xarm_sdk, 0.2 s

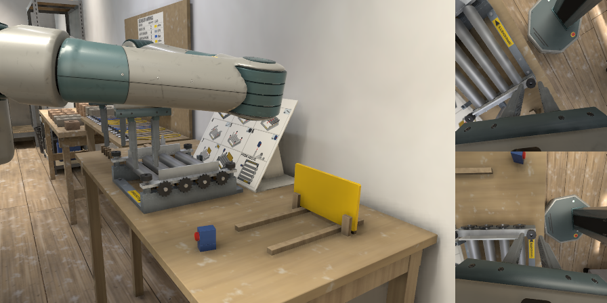R 399 -131 131, 0 0 -100, -94 33 0, 38. L 449 145 130, 0 0 -100, -83 55 0, 38. Base. Camera -27 -907 375, 65 72 -24, 74 -67 1
right.set_servo_cartesian([399.4, -130.9, 130.6, -179.8, 0.0, -109.6])
right.set_gripper_position(252)
left.set_servo_cartesian([448.9, 145.1, 129.9, -179.8, -0.1, -123.4])
left.set_gripper_position(253)
base.move(0.0, 0.0, 0.0)

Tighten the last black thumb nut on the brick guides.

right.set_servo_cartesian([399.1, -132.3, 114.8, -179.9, -0.1, -114.6])
left.set_servo_cartesian([448.7, 143.7, 112.1, -180.3, 0.0, -120.4])
base.move(-0.1, -0.1, 0.0)
